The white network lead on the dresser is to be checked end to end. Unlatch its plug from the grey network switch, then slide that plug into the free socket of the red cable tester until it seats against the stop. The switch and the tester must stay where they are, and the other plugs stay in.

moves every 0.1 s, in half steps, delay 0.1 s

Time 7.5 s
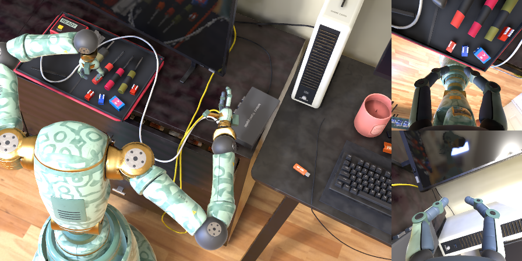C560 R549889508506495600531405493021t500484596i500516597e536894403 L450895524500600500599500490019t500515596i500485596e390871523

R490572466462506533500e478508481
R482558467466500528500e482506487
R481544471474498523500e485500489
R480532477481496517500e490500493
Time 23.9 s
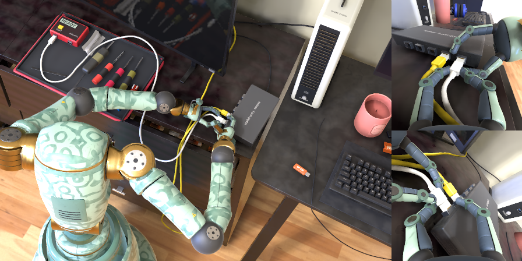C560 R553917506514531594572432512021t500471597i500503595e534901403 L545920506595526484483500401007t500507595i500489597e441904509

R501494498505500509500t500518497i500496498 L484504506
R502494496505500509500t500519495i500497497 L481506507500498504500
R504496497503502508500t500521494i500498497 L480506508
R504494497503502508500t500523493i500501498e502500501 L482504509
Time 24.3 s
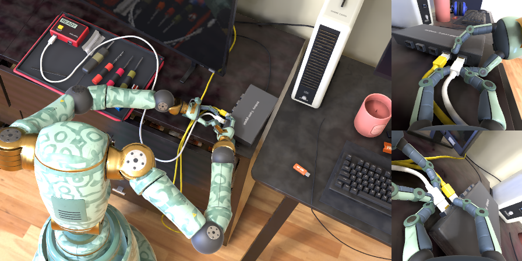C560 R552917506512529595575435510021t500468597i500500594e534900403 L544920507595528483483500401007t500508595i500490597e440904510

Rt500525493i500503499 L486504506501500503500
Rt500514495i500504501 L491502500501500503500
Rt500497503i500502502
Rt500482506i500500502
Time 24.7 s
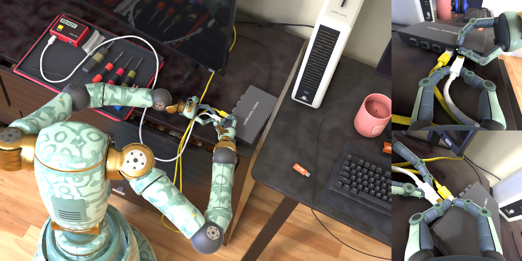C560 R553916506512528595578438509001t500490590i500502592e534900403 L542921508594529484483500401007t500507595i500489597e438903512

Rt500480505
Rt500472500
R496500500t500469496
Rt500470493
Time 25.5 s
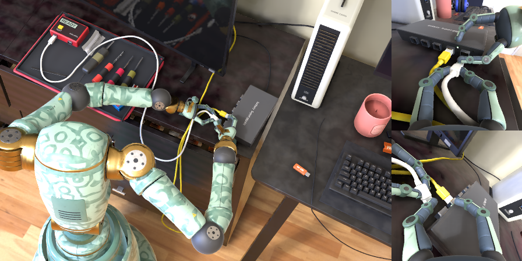C560 R553916506512528595578438508023t500468596i500502594e534900403 L542921508594530484483500401007t500507595i500489597e438903512

L496496498
R495502497 L490496502
R497502496 L487490505500500500500
Rt500483496 L486482506501498503500
R497506496 L488474506500498504500
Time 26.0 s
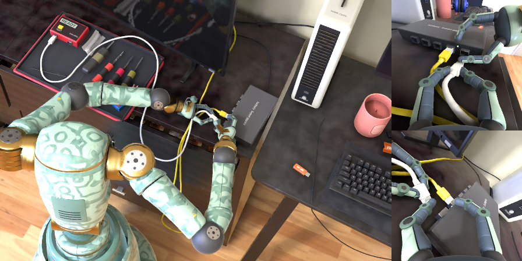C560 R553916506512528595578438508026t500465595i500502594e534900403 L540921509594531484483500401007t500507595i500490597e437903513

R496508500 L493468501500500504500
R489506504 L497474496501500507500
R482502509 L497488496502500510500
R480498510 L498496499502500510500
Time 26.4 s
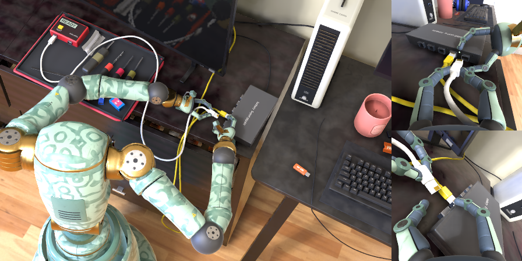C560 R553917506512528595578438509034t500457593i500502594e534901403 L539916510592535485484500401007t500507595i500490596e436897515

R486492506 L498498499502500510500
R492486503 L497496496502500510500
R496482500t500495499 L497498496501500512500
R496482498 L499498497501500512500
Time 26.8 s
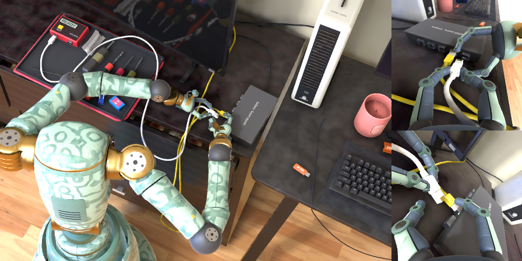C560 R550915508512528595578438509040t500451592i500502594e534905405 L539916510590542485484500401007t500507595i500490596e437893515

R499482497t500499500 L499496497502500510500
R499486497
L496498498501500503500
R498502499
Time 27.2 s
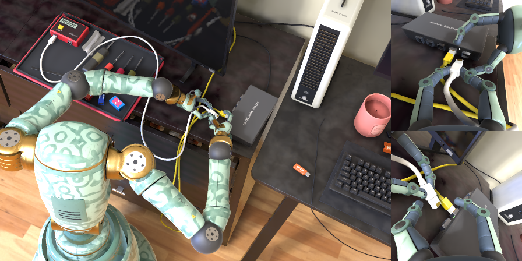C560 R550912508512528595578438509042t500449592i500502594e534904405 L539916510587548485484500401007t500507595i500490596e439891514

R498510499
R499510497
hold
hold
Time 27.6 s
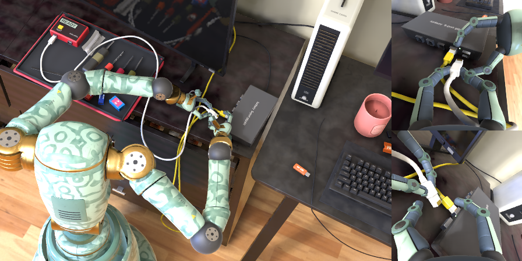C560 R550914508512528595578438509042t500449592i500502594e534905404 L539916510586549486484500401007t500507595i500490596e439891514

hold
hold
R505498494491500505500 L479494499501492503500e486466511
R511498490481500511500 L460488501501482507500e468436520
R512498488475500515500 L444486502500476509500e461434521
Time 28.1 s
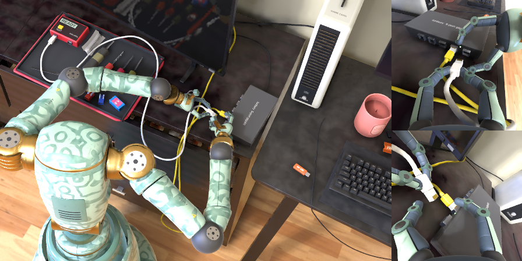C560 R551914507511533594579440511042t500449592i500502594e534903404 L537915510586550489488500401007t500507595i500490596e438888515

R515498487473500516500 L439490502499472511500
R515498487474500517500 L437498506499470511500
R514500489477500516500e515480511 L439506511500470509500
R509504491484500510500e508494506 L442514514497470510500
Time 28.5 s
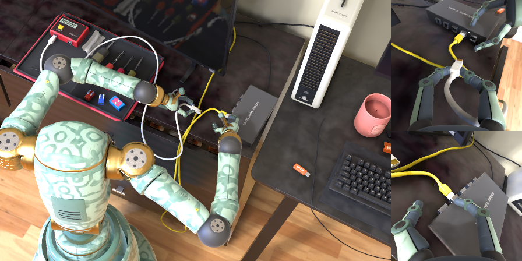C560 R554915505506551586586453522042t500449592i500502594e538894405 L524915512582556507508500400007t500507595i500490596e428880520

R505510494491500505500 L446516512497472510500
R502512496 L459518507498480508500
R499512497 L474518503499488506500
L484516501497494510500
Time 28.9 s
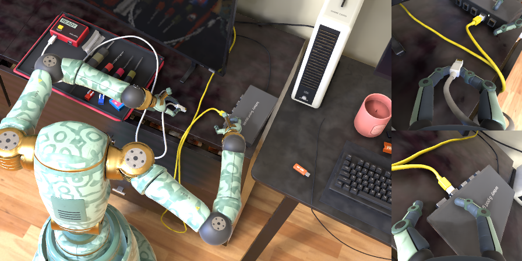C560 R555916504504556583587458524043t500449592i500502594e539893406 L514918515576562520525500403007t500507595i500490596e421883522

Ri500498501 L491512500496498513500
Ri500495501 L494508499496500518500e511476496
Ri500494501 L494506499494500522500e516472494
Ri500492500 L495506497494500522500
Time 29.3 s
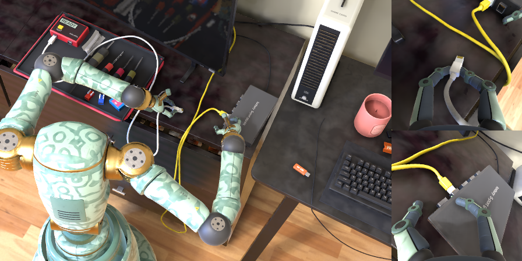C560 R555916504504556583587457524043t500449592i500503595e539893406 L512921515569570519527500404007t500507595i500490596e422881522

Ri500492499 L495506497496500518500
Ri500492498 L494502499497500512500
R500512500i500492496
Ri500492495 L496488498502498496500
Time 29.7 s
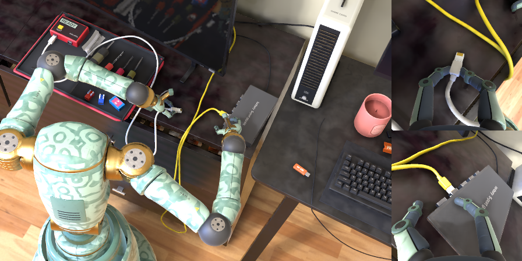C560 R555916504504555583587457524042t500449592i500502596e539893406 L511922515561578517527500404007t500507595i500490596e424877521

Ri500493494 L495478497503496493500
Ri500493494 L495472497503496490500e486484502
L495468497503496488500
Ri500491496 L494468495503496488500
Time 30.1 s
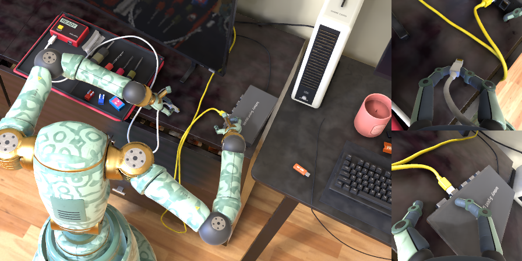C560 R555917504504556583587457524043t500449592i500503593e539893407 L510918515564574520529500404007t500507595i500490596e423875522

Ri500490498 L494472495503496490500
Ri500489500 L496484498503496495500
Ri500488500 L498494499
Ri500488500
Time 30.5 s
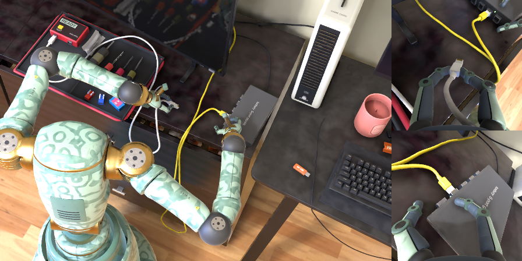C560 R555916504504555583587457524042t500449592i500502595e539892406 L509913515568570523532500405007t500507595i500490596e420874522

Ri500489498
Ri500491496
Ri500492493
Ri500493489 L502498501
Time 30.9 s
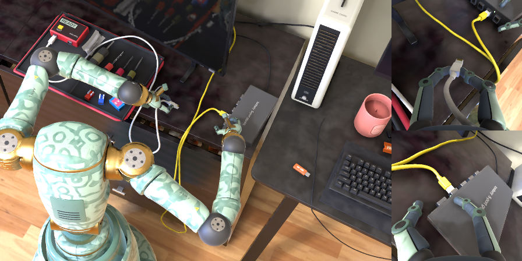C560 R555916503504555583587457524041t500449592i500501597e539892406 L509913514568570523532500405007t500507595i500490596e420874522

Ri500495489 L502498501
Ri500494488
Ri500492492
Ri500490499
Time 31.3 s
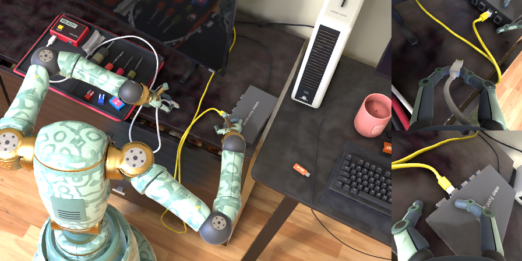C560 R556917504504556583587458524042t500449592i500502588e539892407 L510913515568570523532500405007t500507595i500490596e421874522

Ri500490506
Ri500485502 L498506499501500498500t500474481i500536467
Ri500484501 L498518499502500496500t500479487i500532476
Ri500490503 L500526500t500482490i500529481
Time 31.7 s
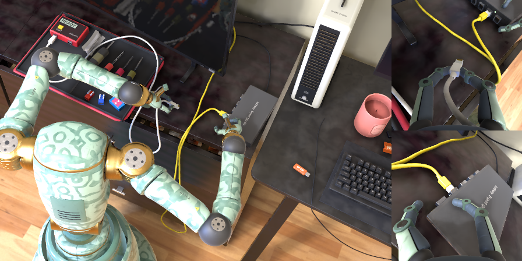C560 R556916503504555583587457524039t500449592i500498594e539892406 L510914515568569523532500405007t500507595i500490597e421874522

Ri500495503 L500530500499500497500t500484492i500525485
Ri500501501 L500526500499500502500t500485493i500522488
Ri500506496 L497516501498500508500t500485493i500520490
Ri500518498 L497508501496500513500t500486493i500518491e511482496
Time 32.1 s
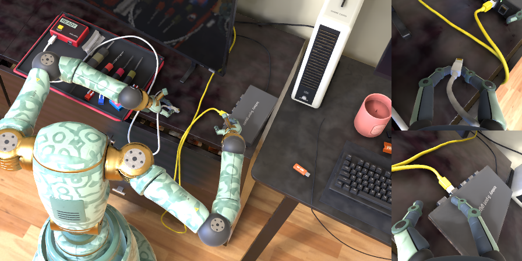C560 R555916503504555583587457524038t500449592i500498598e539892406 L510920514568569523532500405008t500509596i500490597e421879522

Ri500521496 L496506500495500515500t500487494i500517492
Ri500516494 L496504498494500517500i500516492
Ri500508497 L495502496495500515500i500516493
Ri500494502 L495502496497500512500t500488494i500515493
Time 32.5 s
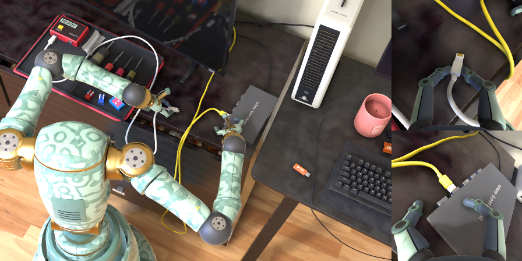C560 R556918504504556582587458525055t500449592i500515590e539893407 L509921515560578520532500405009t500509596i500490597e423876522

Ri500489505
Ri500486504 Li500515494
Ri500476500 Lt500488495
Ri500475498
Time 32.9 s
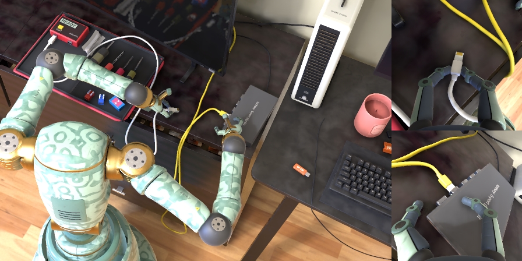C560 R556917503505556583587457524051t500449592i500511596e539893406 L508922514557580519532500405009t500509596i500489597e424875521

Ri500471492
Ri500471488
hold
R497510501t500515504i500486491 Lt500485492i500520490
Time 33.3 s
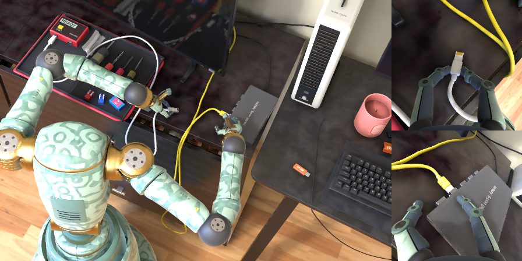C560 R556916503505555583587456523044t500449592i500503601e539893406 L508922515557580519532500405009t500509596i500489597e424875521

R496500498t500517505i500515496 Lt500476483i500532477
R495482496t500507503i500548487 Lt500469471i500539458
R495460487t500499501i500548488 Li500539457
R493446477i500527496 L496494498
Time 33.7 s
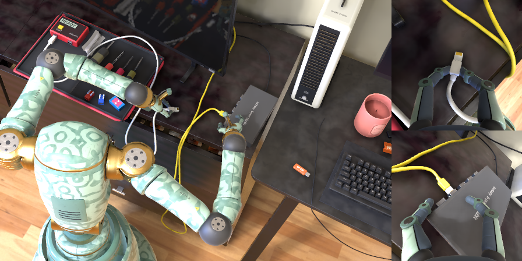C560 R556912503504556583587458524066t500461596i500537595e538892405 L509922515557580519532500405006t500506595i500489597e424875521

R492442470i500504501e486502482 L494478499502498496500t500472474i500540456
R492442465i500496505e485506484 L491460500503496490500t500472475
R494448466i500495503 L488442503504492487500
R495460473i500497502e495498493 L479430508508490484500e471466501
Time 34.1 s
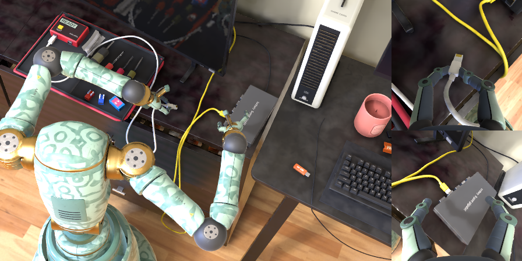C560 R554902497504556583587458524073t500459596i500543596e536892402 L507916515560577522534500406006t500506594i500488597e422873521

R496476485e497498496 L457430519508484484500
L438434532508480484500
L426440540510476483500
L417446544510474485500
